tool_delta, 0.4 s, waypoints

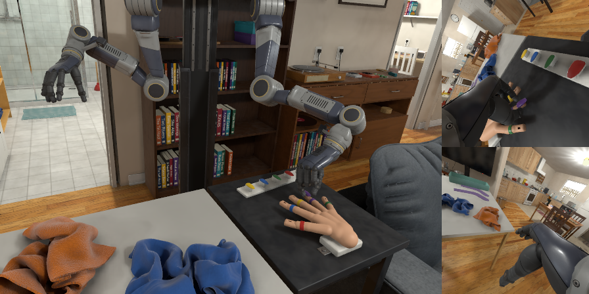R -443 277 923, 21 92 -32, -25 -27 -93, 96, tips 15 -12 123, 21 106 124, 4 106 125, -13 107 122, -28 104 102. L 279 465 756, 2 97 -25, 96 4 27, 7, tips 15 -31 124, 15 -63 126, 7 -44 73, -10 -40 65, -22 -39 59. Base. Camera 510, 2 41 91, 100 -6 0

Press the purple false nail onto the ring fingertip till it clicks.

R500500500500500500500 L500500491500500500493t500492500i502512500m500500500r500500500l500500499 B500500500
